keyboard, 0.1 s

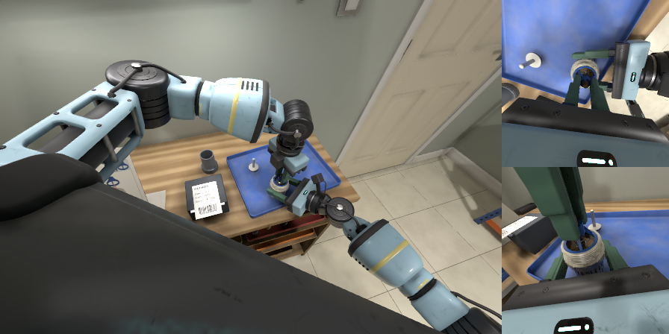R 86 536 350, -75 25 61, 63 0 78, 60. L 95 473 342, -2 100 1, 54 2 -84, 19. Base. Head 23 52. Camera 584, 0 78 62, 100 0 0

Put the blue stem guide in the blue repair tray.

R> x11 L> x4
